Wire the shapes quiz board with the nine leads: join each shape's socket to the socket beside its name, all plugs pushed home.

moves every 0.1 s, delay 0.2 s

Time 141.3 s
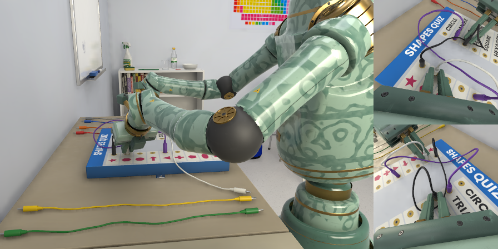C515 R462578501485567427402500520021e540547558 L458579465466570562588500548019e521539374

hold
R502495505 L503495495
R503487513 L506486488
R505475517 L509475484
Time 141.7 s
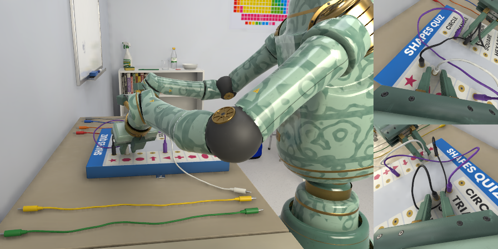C515 R462578502485567427402500519021e540547558 L458578465466571562588500548022e521539373

R506463518 L509465483
R506455515 L507464488
R506450509e496482515 L503469496
R505448504500500500509 L499479501
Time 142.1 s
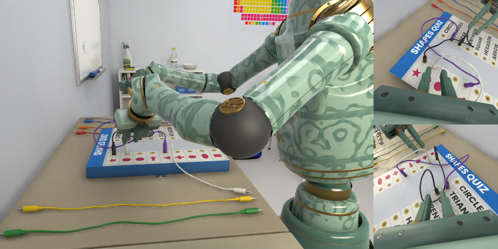C515 R464563509485567427402499520021e541541566 L462565458466571562588500548022e522532365

R505447501 L499491501
R506448500
R507452500 L501499500500500501500
R512463501
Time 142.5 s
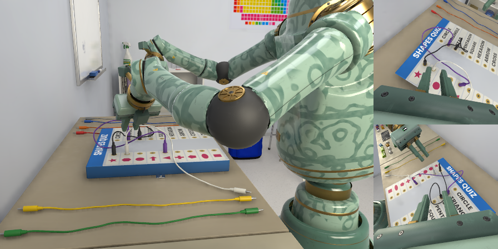C515 R466540510485567427402499520030e538531572 L461560458466571562588500548022e521530365

R519483501
R517495500
R508499500
hold
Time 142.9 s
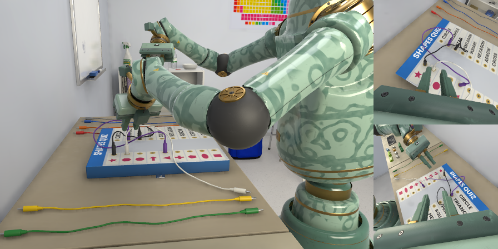C515 R473530511485567427402499520030e539527577 L461559459466570562588500548022e521530365

hold
R501500500
hold
hold
hold
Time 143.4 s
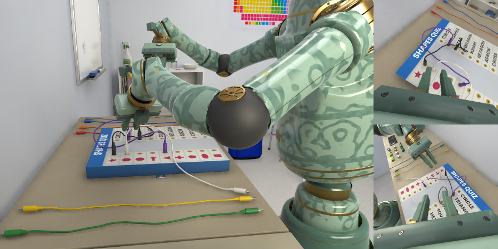C515 R473530511485567427402499520030e540527577 L461560458466570562588500548022e521530365

L501499500 B500498505
B501494518
B503488536
B504482550
B504480557
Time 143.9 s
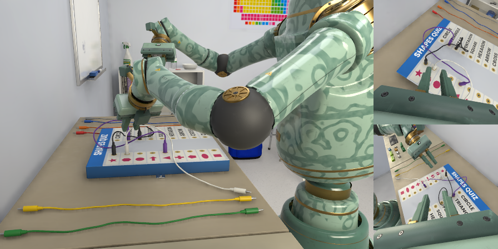C515 R471530507488567426401499516030e533527576 L462559455463570561586500552022e527530363

B504480557
B504483549
B502488535
B501495516
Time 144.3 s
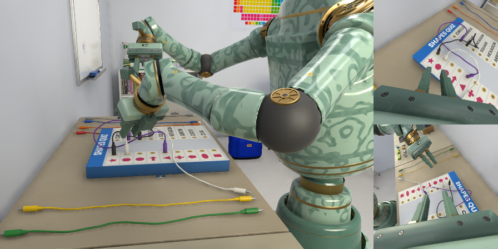C515 R465530492501567425400499499030e514527570 L464559439453570554576500565022e543530359

hold
hold
hold
hold
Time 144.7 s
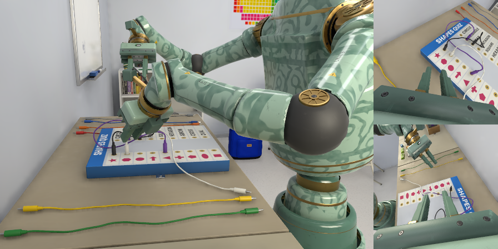C515 R463530488504567426400499494030e511527569 L465559435451570551573500569022e546530359

hold
L490500493496507497508
R502499498 L480500486492514493500
R510500491503504500500 L477499485490518492500
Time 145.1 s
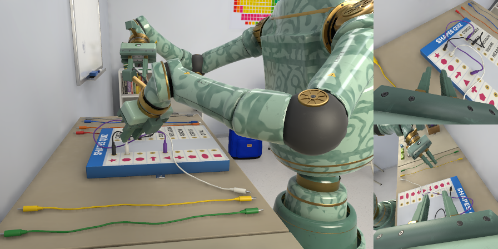C515 R463530488504567426400499494030e511527569 L463560433455573552576501565029e544528360

R521500482507508499500 L480499486488520493500
R531499474511513499500 L483498486486522494500
R535499469515517499500 L485498487485522494500
R534499469516518497500 L491499488485521495500
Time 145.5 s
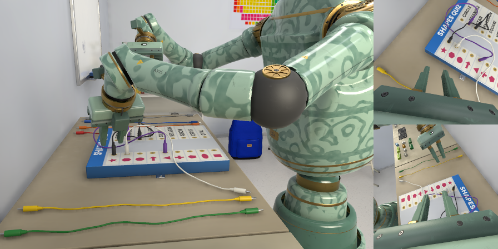C515 R472530481496574433400500507030e510525569 L454560427479586548592500539030e531520370

R533499470516519496500 L497499489485521497500
R532499472516520495500 L502500489484521499500
R530498474515520493500e478459457 L505499489484521500500
R528498475515519492500 L505499488484521501500
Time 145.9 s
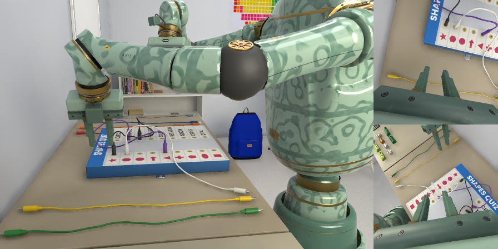C515 R486530467483588456406500535030e500510557 L452560422498595530600500507030e522512381

R527499476515519491500 L502500488484521502500
R527500477514520491500 L498500488485521503500
R526502478512520490500 L495501489485521504500
R525507478511520488500 L491503489485522506500
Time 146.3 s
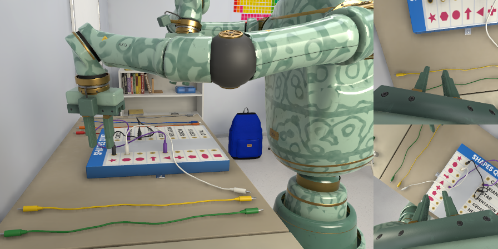C515 R499530457486597483421500561030e495491536 L453560417502600507597500474030e519509386

R524512479511520487500 L487505490487521507500
R523516480510520487500e505498464 L483506490487521508500
R521518481508519486500 L480506490487522510500
R520521482507519485500 L477508492489522511500
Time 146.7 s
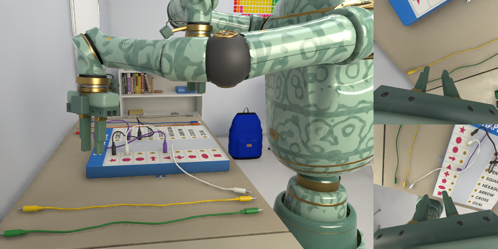C515 R509535447503600502444500583030e497484517 L447562412491599486583500444030e518510389

R519524483506519485500 L474509493490521511500
R519526483505520485500 L470511492490521512500
R519527484504520485500 L467511493491522514500
R518529485503519484500 L467512493493522515500
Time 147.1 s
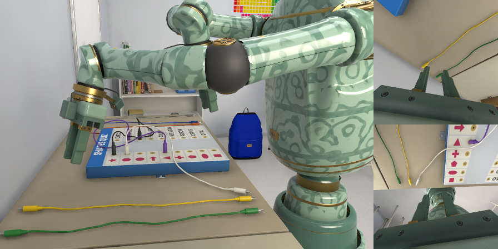C515 R518546439528596508471500596030e500490507 L436566408469592476559499420030e519514390

R518531484501519483500 L470514492494522515500
R519534483500520484500 L474517491496522515500
R519535483499519484500 L480518491497521515500
R520538483497519484500 L487522492498517513500
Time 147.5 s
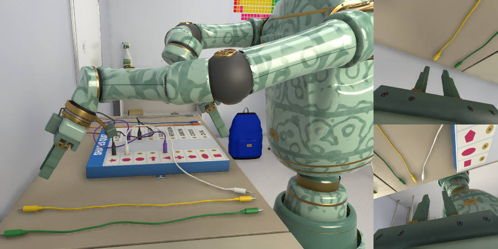C515 R526560432552585500501499600030e501504504 L422572404443580482529500404030e521519388

R519540484496518486500 L493523495500511509500
R514535489497513491500 L498515498501506505500
R508528494498507495500 L500505500
R503516498
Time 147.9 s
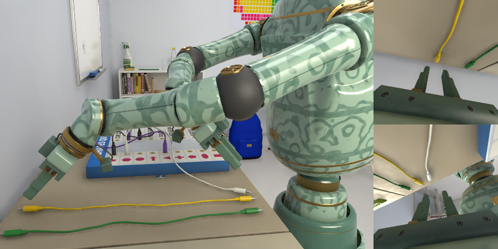C515 R534577426567572482526499597030e504522506 L418581402430571492511500401030e524524385

hold
hold
hold
R499509497500502500493 L499509500500499500500
R498518495500504500500 L498518500
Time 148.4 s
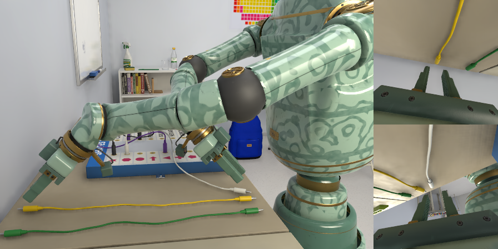C515 R534581425568571480528500596030e506526506 L418581402430571493511500401030e524525385

R498519497500503500500 L498519501
R500516499 L499514500
R501509500 L500507500
L501502501
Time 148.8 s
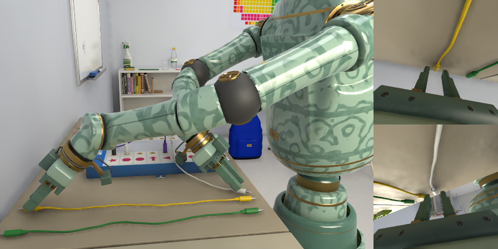C515 R533588424567571478532500595023e508530504 L417588402430571492512500401030e523528390

hold
hold
R500502501500500500477 L501502500499500500471
hold
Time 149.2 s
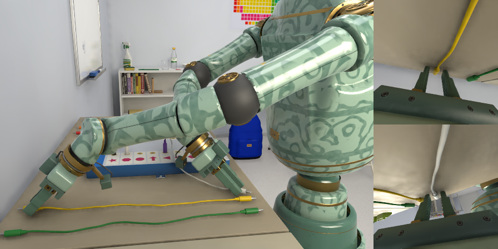C515 R534589424567571477532500595023e509530504 L417589402430571492512500401029e523528391

hold
R501502501
R500494502501499501500
R500480503501497502500
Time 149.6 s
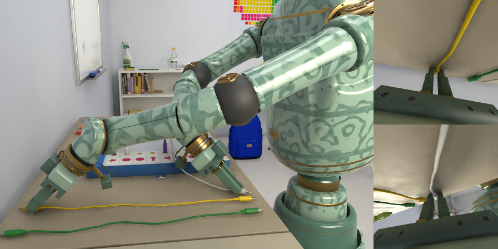C515 R533589424567570476532501595010e509531505 L417589402429570492511500401010e523528390

R497465507502491504500 L501494498500498498500
R493457517502483508500 L502480499500496496500
R491454525502477510500 L506467506501492493500e496480493
R490456529502475511500 L516462513502485489500e492476498
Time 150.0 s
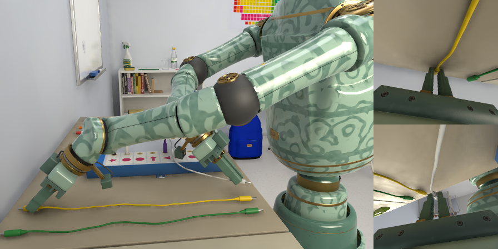C515 R532579426565574484523500597010e504520505 L418587402431572491513500401010e523526389

R489460530501475512500 L525464517503480485500
R489462530499476512500 L530469519505479483500
R489464531498476512500 L533474520506479484500
R488466532498476512500 L534477520507479484500
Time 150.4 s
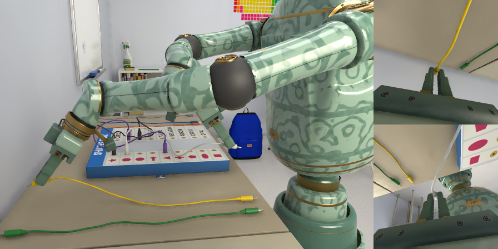C515 R527560438552585506487501599010e499503508 L425572408448583480536500407010e520517390

R487468533496476513500 L535481518509479485500
R487471535494476513500 L534484518510479486500
R486475538493477512500e495485537 L531488519511479486500
R485478540492478512500 L527491521512478487500
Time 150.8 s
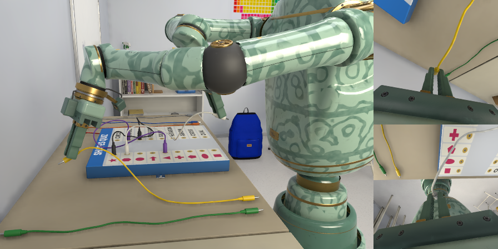C515 R522546452530594515452501588010e497490518 L440563416474595480563501423010e518512392

R482482542491478512500 L524494521513478488500
R480485543489479512500 L521497521514479490500
R474489542487480511500e507518563 L519499521515479491500
R465494541486480510500e513532565 L518499521516479492500
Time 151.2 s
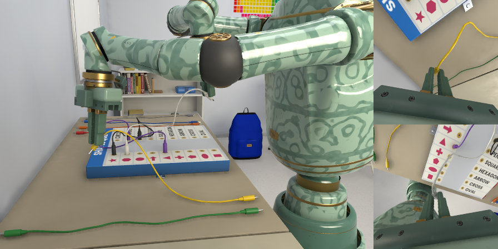C515 R514537470507599507426501567010e496488540 L451559425496600494585500447010e517511394

R460498542486482509500e521540565 L518499521516479494500
R460501543486486508500 L520500521516479495500
R465504548486488507500 L524500522517478496500
R473508552487489507500 L526500522518479497500
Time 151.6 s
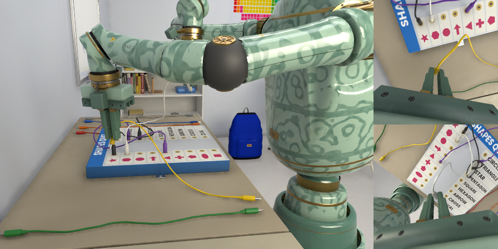C515 R498535488494599484410502544010e504504569 L459559434504598518597500477010e520514387

R483513553487491506500 L528502522518479499500
R495520552486493505500e564520550 L529504522517479500500
R505530545485493505500e570507547 L525512522517479502500
R513540531486494505500e565489538 L515523520517480503500
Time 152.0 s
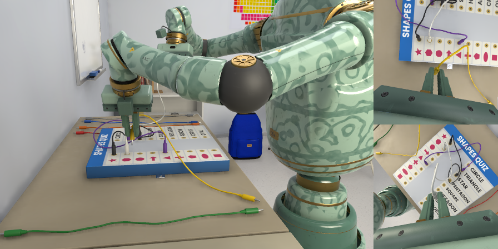C515 R487539511490592462404501529010e528516594 L470560444496590543600500509010e530524374

R514548518486496504500e551481526 L502527523517481504500
R510553507486497503500 L489520532515481506500
R504551492487498503500 L482513537511485505500
R497536470488499503500 L482505533505493503500
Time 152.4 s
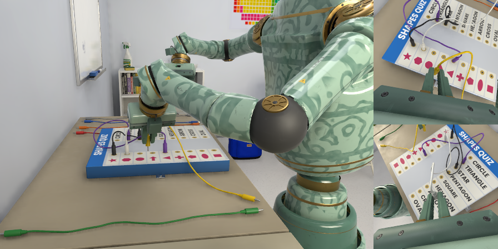C515 R492558523488581443402501521010e550512606 L473569455476576560592499539010e540539374

R493520458491500502500 L487501523
R493508460 L494500511500499501500
R495501471
R498499487
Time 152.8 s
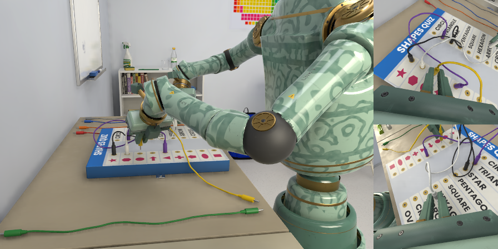C515 R490572510487571431402500519010e547529599 L467571467467571562588499548010e536542382

hold
R501499500
hold
hold
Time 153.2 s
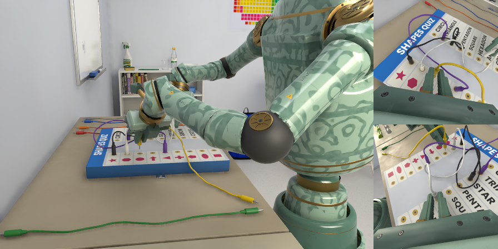C515 R489572505486571431402500520010e545531597 L467572467466571562588500548010e536543382

hold
hold
R500504499 L501503499
R500508498 L501507499
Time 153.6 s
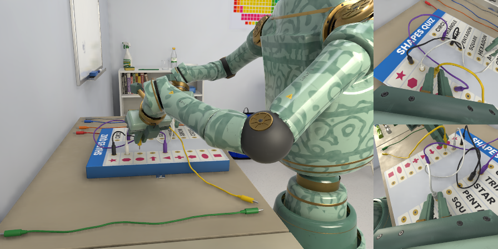C515 R489572505486571431402501520010e545531597 L467572467466571562588500548010e536543382

R500508498 L501508499
R500506499 L501506500
R500505500 L500505500
R501505500 L500505500
